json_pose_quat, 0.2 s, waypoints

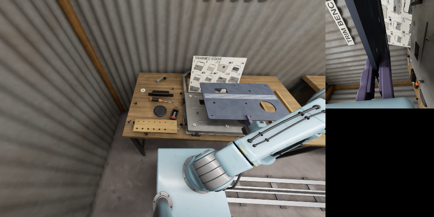R 328 -305 189, 100 -4 5, 5 -1 -100, 7. Base. Head 0 55. Camera 13 185 741, 57 0 -82, 0 -100 0
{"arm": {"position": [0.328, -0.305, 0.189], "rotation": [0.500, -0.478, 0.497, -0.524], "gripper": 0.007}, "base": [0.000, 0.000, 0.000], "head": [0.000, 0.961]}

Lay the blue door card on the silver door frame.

{"arm": {"position": [0.328, -0.282, 0.167], "rotation": [0.506, -0.471, 0.490, -0.530], "gripper": 0.000}}
